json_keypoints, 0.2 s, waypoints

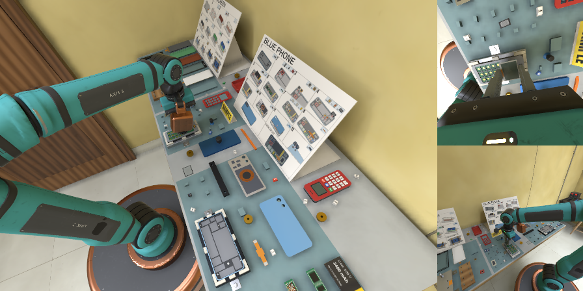R 264 318 67, 0 1 -100, 92 39 0, 35. Camera 496 -282 646, -13 62 -77, 99 2 -15
{"arm": {"points": [264.1, 316.7, 186.7, 238.2, 307.2, 66.7, 289.0, 328.9, 66.7]}}

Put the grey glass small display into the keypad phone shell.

{"arm": {"points": [266.1, 308.4, 165.8, 242.8, 298.6, 45.7, 290.1, 318.8, 45.9]}}
